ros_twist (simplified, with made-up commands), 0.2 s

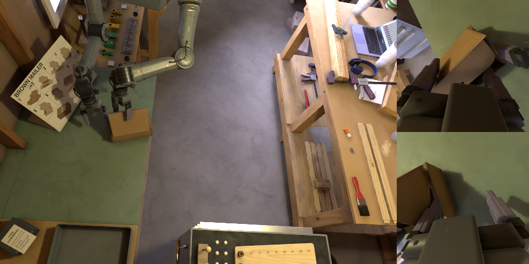R 601 -93 940, 37 28 -89, 30 -94 -17, 94. L 562 36 1014, 47 10 -88, -46 -82 -34, 92. Base. Camera 1180 364 2238, -45 6 -89, -17 97 15

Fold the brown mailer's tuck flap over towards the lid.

right_twist: {linear: {x: 0.000, y: -0.002, z: 0.000}, angular: {x: 0.01, y: 0.01, z: -0.02}}
right_gripper: {position: 0.094}
left_twist: {linear: {x: -0.016, y: -0.005, z: -0.058}, angular: {x: 0.00, y: 0.00, z: 0.00}}
left_gripper: {position: 0.089}
cmd_vel: {linear: {x: 0.000, y: 0.000}, angular: {z: 0.00}}
